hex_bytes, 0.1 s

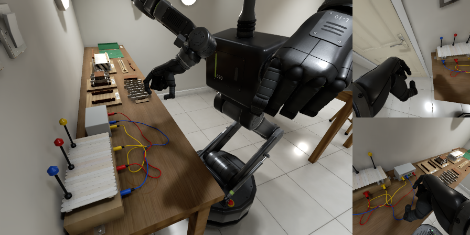R -60 278 517, -22 91 -36, -85 0 52, 34, tips 15 13 109, 15 80 111, 7 44 74, -10 40 66, -21 39 59. L 130 138 221, -17 97 15, 65 0 76, 8, tips 17 -30 107, 18 -63 108, 6 -43 74, -10 -40 66, -21 -39 60. Base. Camera 450, 1 57 82, 100 -2 0

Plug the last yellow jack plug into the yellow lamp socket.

done
